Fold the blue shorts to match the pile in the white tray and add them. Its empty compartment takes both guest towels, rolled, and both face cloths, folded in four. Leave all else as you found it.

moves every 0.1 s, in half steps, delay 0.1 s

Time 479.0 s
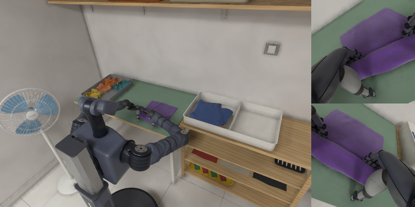C537 R475777549484598511555500583090t515494624i521599625m504599625r487600622l472600605e518729458 L443777572516598489445500417089t515505624i521401625m504401625r487400621l472400605e343735537

R489500483 L485500480
R489500483e504496499 L487500479
R489500483 L488500481
R489498483 L488500481
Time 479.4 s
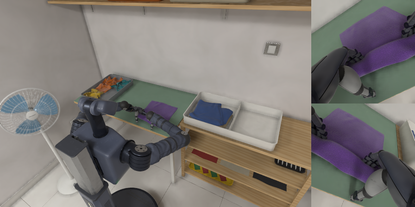C537 R472777545484598511555500583090t515494624i521599625m504599625r487600622l472600605e519729457 L441777568516598489445500417089t515505624i521401625m504401625r487400621l472400605e340735536

R488500481 L488500481
R488500481 L488500481
R489500483 L488500481
R487500484498500501500 L486500482
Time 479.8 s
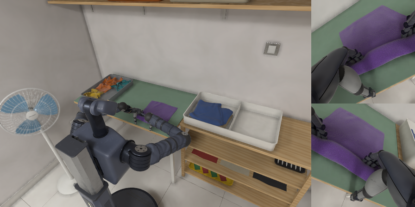C537 R469777541484598511555500583090t515494624i521599625m504599625r487600622l472600605e520730456 L438777563516598489445500417089t515505624i521401625m504401625r487400621l472400605e335735535

R486502482 L487500479
R486500482 L487502479
R489500483 L488502481
R489500483 L488500481501500502500
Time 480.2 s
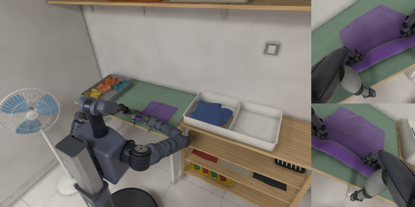C537 R467777537484598510555500583090t515494624i521599625m504599625r487600622l472600605e520731455 L435777560516598489445500417089t515505624i521401625m504401625r487400621l472400605e333735534

R489500483 L486500482
R488500481 L487500479500500500500
R488500481e502498499 L488500481
R490500487 L490500485
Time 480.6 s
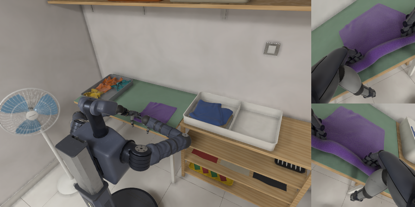C537 R464777533484598510555500583090t515494624i521599625m504599625r487600622l472600605e520732454 L432777555516598490445500417090t515505624i521401625m504400625r487400621l472400605e329734532

R494500491 L492500490
Lm499501500
L499500498i500501500
Lm499502500
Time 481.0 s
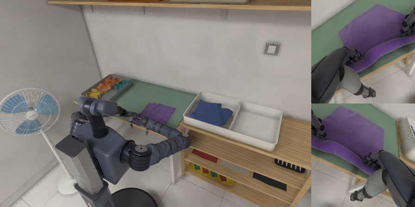C537 R463777532484598510555500583090t515494624i521599625m504599625r487600622l472600605e520732454 L431777554516598490445500417089t515505624i521401625m503401625r487400621l472400605e328734532

hold
Li500501501
Lm500502501
L500500500
R504496505 L504498505i501501500
R508494510 L507494512m501501500
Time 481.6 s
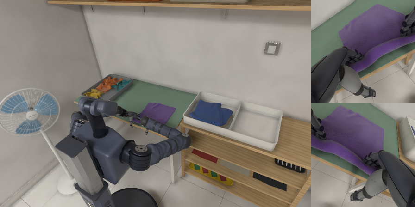C537 R463777532484598510555500583090t515494624i521599625m504599625r487600622l472600605e520732454 L431777554516598490445500417089t515505624i521401626m503401626r487400621l472400605e328734532

R509490511501500497500 L508488514
R508484510503500497500 L506482510504502499500
R504476505504496494500 L501476504506504500500i499499500m500499500
R501470497505494491500 L497470499508506499500e491482504
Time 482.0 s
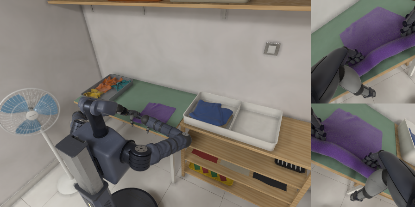C537 R465774534486598512554498584090t515494624i521599625m504599625r487600622l472600605e520730455 L432774556516598492443502418088t515505624i522401626m504402626r487400621l472400605e330733533

R500468496505494491500 L495468498510506498500
R500470494505494491500 L495470498512506497500
R498476494507492491500 L496476495512508497500
R495482493508492488500 L498482494513508499500
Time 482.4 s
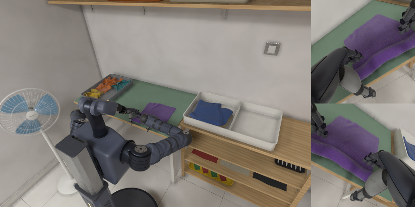C537 R465768533492599515550491586090t515494624i521599625m504599625r487600622l472600605e521727455 L431768556517598498440509420089t515505624i521401626m504401626r487400621l472400605e328730533

R494488490508492488500 L496486489514508498500
R490490485507490486500e503486503 L493490483516508498500
R485492480509490485500 L488494477516510498500
R482492477509490485500 L487494473516510498500
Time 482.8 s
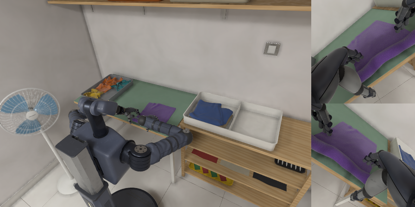C537 R464765531500598521543481588090t515494624i521599625m504599625r487600622l472600605e522725455 L430765554519598508435518426089t515505624i521401626m504401626r487400621l472400605e325729532

R480496471509490485500 L485494469516508496500
R479498470507490486500 L485498467516508496500
R481500475506492489500 L486500471512506497500
R487500484506494493500 L492500480508506499500
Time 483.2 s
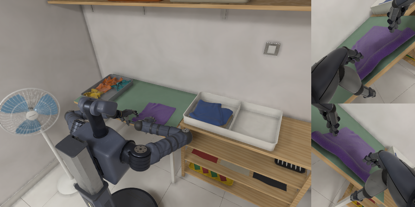C537 R460764525509596527534471590090t515494624i521599625m504599625r487600622l472600605e522725456 L427764547522596518431529433089t515505624i521401626m504401626r487400621l472400605e319728528

R494500491 L496500489504502500500
R500500496499500498500
L502500499500500500500
R498500501
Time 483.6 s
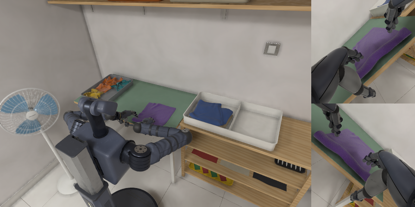C537 R459764523511595529532469590090t515494624i521599625m504599625r487600622l472600605e521725456 L426764545522595521431531435089t515505624i521401626m504401626r487400621l472400605e317728527

hold
R500500500 Lt517496501i501494498m500496500
Lt545466496i502480492m500483498r500491498l499498499
Lt557437480i504468483m500465492r498483495l496491495
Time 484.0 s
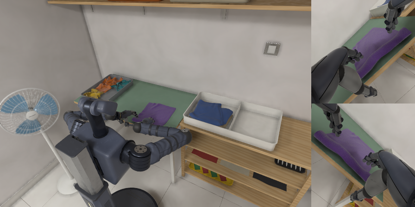C537 R458764524511595529532469590090t515494624i521599625m504599625r487600622l472600605e521725457 L426764546523595521431531435090t525503625i521397625m504399626r487400621l472400605e317728527

Lt538417460i505464475m500457482r496464483l492485489
Lt500423455i504476480m500466480r496465480l490481484
Lt483451469r497476483l493487488
Lt483476485m500492492r499490491
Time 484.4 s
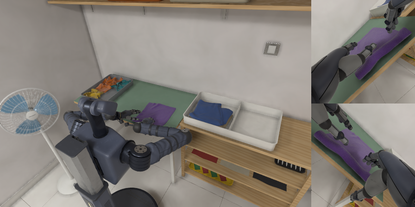C537 R458764524511595529532469590090t515494624i521599625m504599625r487600622l472600605e521725456 L426764546523595521431531435036t567405579i526358599m504350606r483358601l462381591e317728527

Lt490491494i500498498l498497496
Lt494496499r500499498l499498497
Rt516510502i501508498m500504500 Lr500499498l499498497
Rt546537495i502520492m500514499r499509498l499502499
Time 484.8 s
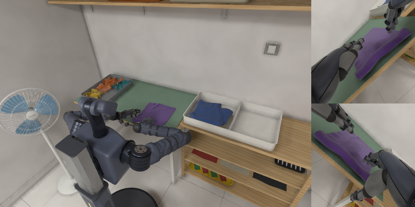C537 R458764524511595529532469590090t516495624i521599625m504599625r487600622l472600605e521725456 L426764546523595521431531435030t557397574i527356597m504347602r483356599l461380588e317728527

Rt558565478i504531484m500534492r498518495l496509495 Lt501500500r500498497
Rt537582459i505534475m500542484r496535484l492515489 Lt500500499
Rt497576454m500533483r497529484l490519484
Rt479548470m501520485r497523483 Lt497499500
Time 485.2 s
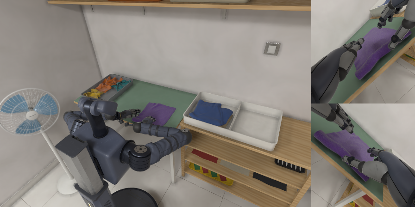C537 R459764524511595529532469590045t575581589i526639602m504644611r484633609l465613596e521725456 L426764546523595521431531435030t557397574i527356597m504347602r483357601l461379588e317728527

Rt484520487i500505495m501509491r499511490 Lt494498500r499497497
Rt492507496i500502498m500505495r499507494 Lt498499500
Rt496503499r500503497l499502497 Lt502501500r499497496
R501508502502500499500t497501500m500501499l499502497 L500508500502502499500t503501500r500498497
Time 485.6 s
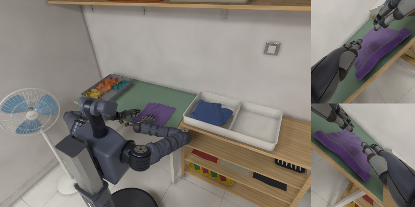C537 R458764524511595529532469590031t558603575i527643597m504653602r482645598l461621587e521725456 L426764546523595521431531435028t553395574i527356597m504347602r482355598l460379588e317728527

R499516503504498500500t498501500 L500516500503502497500r500500499
R500524504508496499500t497501500r500499500e499506496 L502524499504502494500r500501501
R500530504509496496500t495502500r499503496e500508496 L504528499506504493500
R500532504509496496500t499501500l500502497 L504532499508504493500
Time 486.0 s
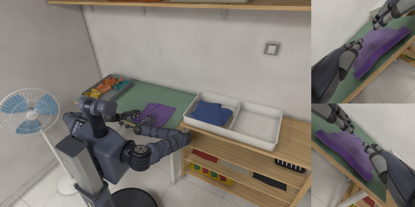C537 R458768525511594533530465589029t555604575i527643597m504653602r483641603l460621588e521726456 L427768546526594523430534437029t555396574i527356597m504347602r482355597l460379588e316729526

R500534504510496498500t502500499 L503534501508504493500
R501534504510496498500t501500500 L503534501505504491500
R501532504510496498500t497501500r500503496 L503534501505504491500
R501532504510498498500t498500500 L503532501508504493500
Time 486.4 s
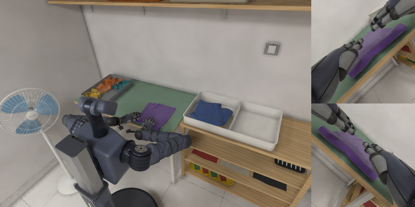C537 R459775526512591540526458587029t555604574i527643597m504653602r482642601l461621588e521731454 L428775546532591526431541441029t555396574i527356597m504347602r482355598l460379588e315732523

R501534504507498497500t502499500r500499500 L501532502508502493500
R501532504507496497500t503499500r500503496e498514494 L501532502506502493500e498514490
R501532502508496499500e498512494 L501532502505502496500
R503532503 L503532503503502497500
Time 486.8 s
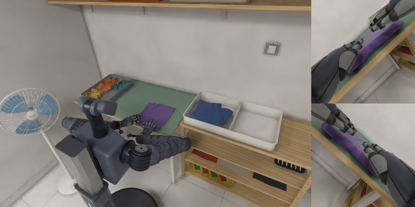C537 R459782527512588546523452585030t556604575i527643597m504653602r483641603l461621588e520735452 L428782547537588530432548445029t555396574i527356597m504347602r482355598l460379588e314736520

R501534504502500499500 L503534503
R501532504 L501534504
R501530502502500499500 L501530504501500497500
R501524502 L503524501
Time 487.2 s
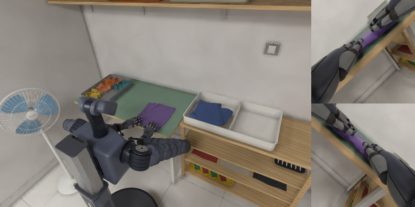C537 R459789528513587548523451584030t556604575i527643597m504653602r483642601l461621588e519739451 L429789547538587531432549446029t555396574i527356597m504347602r482355598l460379588e315740518

R501518502 L501516502
L500508500
R500502500 Ll500497496
L500502500
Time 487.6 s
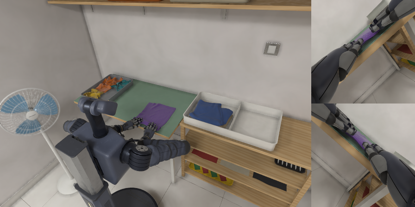C537 R459792528513587548523450584030t556604575i527643597m504653602r483642601l461621588e518741450 L429792547539586531432550446029t555396574i527356597m504347602r482355598l460378587e315742517

Ll499497495
Ll499497495
Ll499498496
R503500503 L501500504l499498495
R505500507e501492504 L505500507l499497495
R507500512e500490506 L509500511l499497493
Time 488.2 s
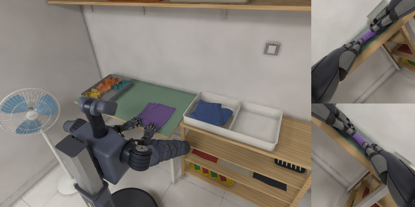C537 R460793528513587548523450584030t556604575i527643597m504653602r483642601l461621588e518741450 L429792548539586531432550446029t555396574i527356597m504347602r482355598l460376584e315743517

R509500518e501494504 L511500517l499496492
R513500521e501494504 L510500520l500499498
R515500520e501492504 L510500520l500503505
R513498521 L512500519l501504507
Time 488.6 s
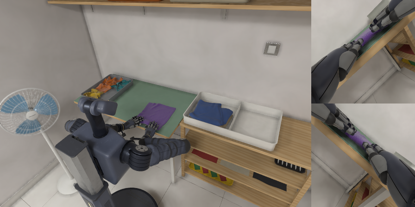C537 R462793532513587548523450584030t556604575i527643597m504653602r483642601l461621588e518739451 L431792552539587531432550446030t555396574i527356597m504347602r482355598l459373578e317743518

R512498519 L513500521i500500499
R513500521 L513500521
R513500521 L512500519l500501501
R513500521 L512500519
